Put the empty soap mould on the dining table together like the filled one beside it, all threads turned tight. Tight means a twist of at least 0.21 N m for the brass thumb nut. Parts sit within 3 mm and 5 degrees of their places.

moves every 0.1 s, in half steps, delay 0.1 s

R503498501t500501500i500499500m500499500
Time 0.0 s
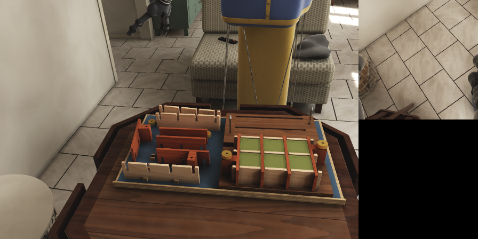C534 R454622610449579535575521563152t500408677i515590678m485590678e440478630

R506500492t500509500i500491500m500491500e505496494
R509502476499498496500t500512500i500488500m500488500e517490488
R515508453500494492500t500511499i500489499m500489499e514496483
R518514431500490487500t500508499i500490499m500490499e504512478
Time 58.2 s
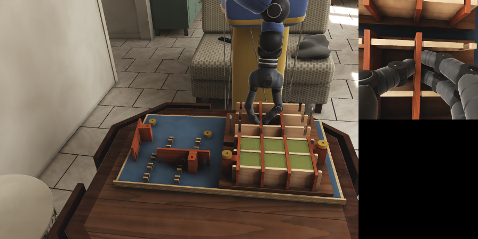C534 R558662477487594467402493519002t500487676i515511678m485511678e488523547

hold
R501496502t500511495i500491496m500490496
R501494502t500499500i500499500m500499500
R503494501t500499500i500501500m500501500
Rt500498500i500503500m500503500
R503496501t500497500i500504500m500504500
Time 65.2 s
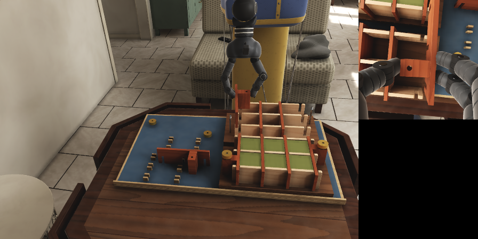C534 R546638486495594467401499512044t500466676i515532678m485532678e458521564

R611494505e586500448
R613496505498502501500e589502449
R610496503498502501500e592504453
R612496503500502500500e595504456
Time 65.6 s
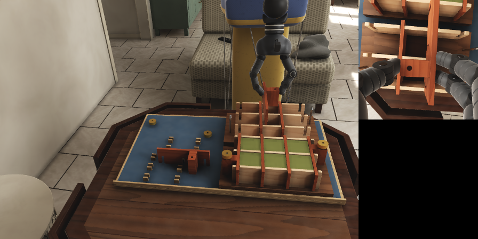C534 R570638487494594466401499515044t500466676i515532678m485532678e478520553

R610498503500502500500e597502461
R608500504
R594504504499502498500
R573506505
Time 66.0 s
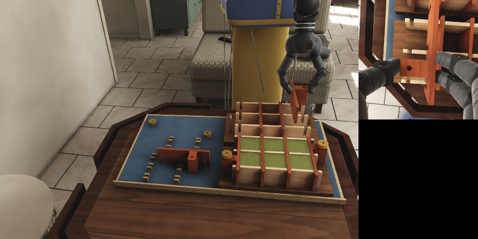C534 R592639487494594467401499516044t500466676i515532678m485532678e499520544

R545508505
R524506503498500501500
R509504501
hold
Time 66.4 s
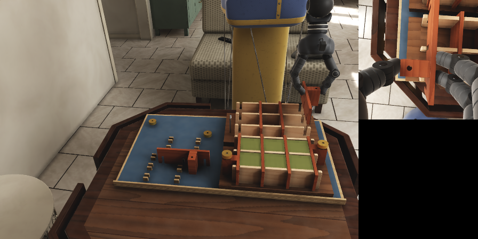C534 R601641487494594466401500517044t500466676i515532678m485532678e508522541

hold
hold
R501500502499500503500e506492500
R498502501497500503500e515482502
R498502501e518478503
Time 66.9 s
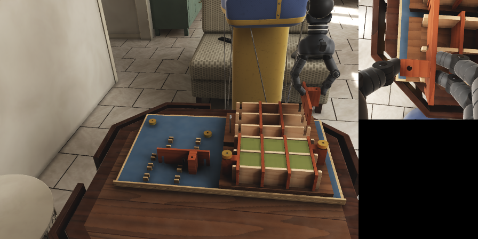C534 R601641487493594466401499517044t500466676i515532678m485532678e509521540

R501502502e511484503
R501504502e506496500
R501506502e504504499
R501506502e503510497
